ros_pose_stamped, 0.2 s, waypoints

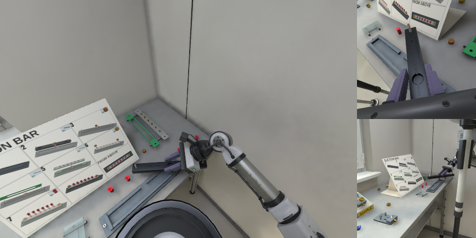R 511 -14 80, 6 81 -59, 100 -8 -1, 32. Base. Head -9 46. Camera 250 -13 598, 69 -11 -72, -16 -99 0
pose: {position: {x: 0.5109, y: -0.0143, z: 0.0802}, orientation: {x: -0.657, y: -0.601, z: -0.332, w: 0.311}}
gripper: {position: 0.0319}
base: {forward: 0.0000, left: 0.0000, turn_left: 0.000}
head: {pan: -0.159, tilt: 0.799}

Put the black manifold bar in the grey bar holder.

pose: {position: {x: 0.4900, y: 0.0034, z: 0.0928}, orientation: {x: -0.603, y: -0.654, z: -0.306, w: 0.340}}
gripper: {position: 0.0001}
